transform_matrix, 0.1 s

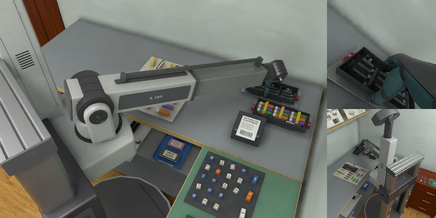R 884 -113 26, -1 1 -100, 90 43 0, 92, tips 15 -2 123, 21 106 118, 4 103 123, -13 106 118, -28 98 100. Base. Camera -151 -659 1030, 40 55 -73, 80 -61 -2
matrix: -0.431 0.902 -0.008 0.884 0.902 0.431 0.009 -0.113 0.012 -0.003 -1.000 0.026; gripper: 0.092; thumb: 0.015 -0.002 0.123; index: 0.021 0.106 0.118; middle: 0.004 0.103 0.123; ring: -0.013 0.106 0.118; little: -0.028 0.098 0.100
base: 0.000 0.000 0.000

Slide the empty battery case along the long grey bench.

matrix: -0.429 0.903 -0.009 0.882 0.903 0.429 0.009 -0.110 0.012 -0.004 -1.000 0.025; gripper: 0.076; thumb: 0.018 0.053 0.112; index: 0.020 0.077 0.123; middle: 0.004 0.084 0.124; ring: -0.013 0.096 0.121; little: -0.028 0.099 0.100
